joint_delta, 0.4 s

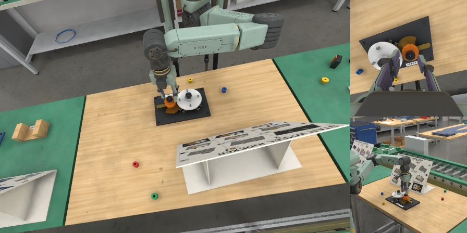R joints -34 103 73 119 70 98 108, 575 -190 110, -1 0 -100, -30 -96 0, 44. Torso joints 607. Base. Camera 1009 -138 674, -50 -6 -86, 13 98 -14

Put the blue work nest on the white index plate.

R314510432575443516629500
